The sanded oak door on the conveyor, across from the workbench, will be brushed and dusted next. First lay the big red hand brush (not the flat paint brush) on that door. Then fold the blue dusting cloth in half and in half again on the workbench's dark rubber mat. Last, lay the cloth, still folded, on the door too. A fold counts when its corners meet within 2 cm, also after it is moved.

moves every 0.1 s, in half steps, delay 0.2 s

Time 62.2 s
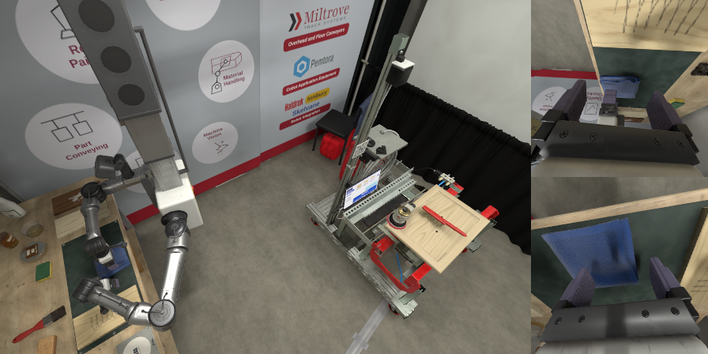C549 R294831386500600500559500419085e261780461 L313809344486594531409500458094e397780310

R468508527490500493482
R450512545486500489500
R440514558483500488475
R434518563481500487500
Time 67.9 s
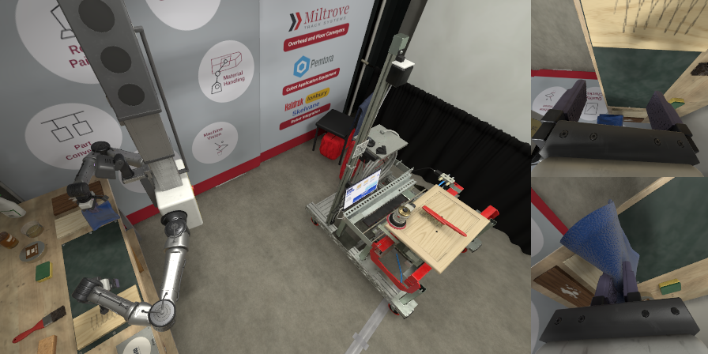C549 R258801449500600498524498403013e250766528 L313809344486594531409500458094e398780310

R490498522
hold
hold
R500500500
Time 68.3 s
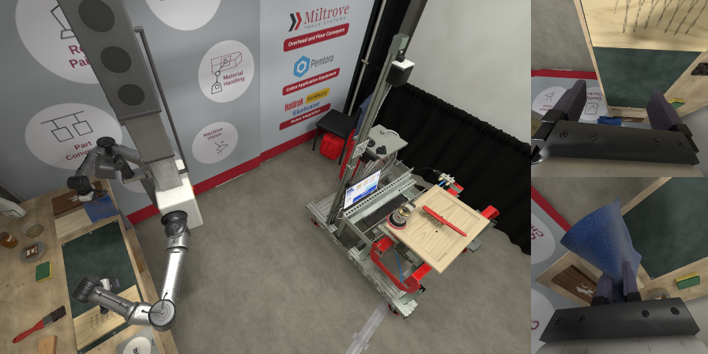C549 R255800458500600500517499401013e253766539 L313809344486594531409500458094e398780310

hold
hold
hold
hold
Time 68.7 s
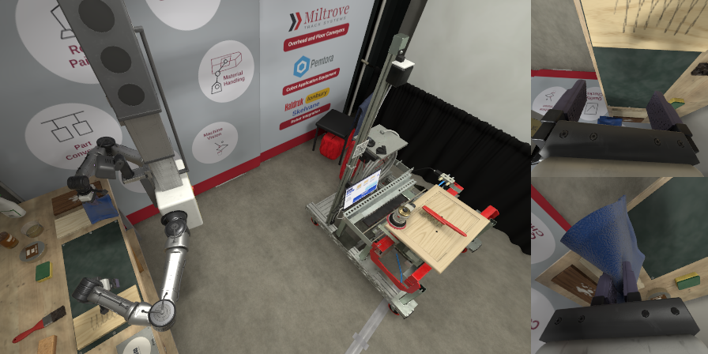C549 R255800459500600500517500401013e253766540 L313809344486594531409500458094e397780310

hold
R500498500501508502500
R500498500501516502500
R500500500500526500500
